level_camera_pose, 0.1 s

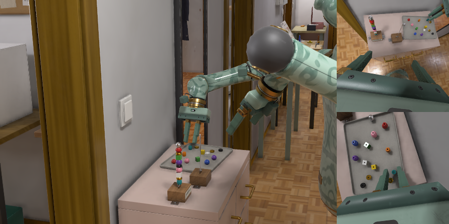R 68 574 1720, -19 88 -43, -91 0 40, 24. L 199 394 1303, -43 83 37, 66 0 75, 110. Camera 617, -1 26 97, 100 2 0
R517644680481588457409500540024 L550599576457583537566500575110

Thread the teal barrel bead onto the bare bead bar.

R517645680
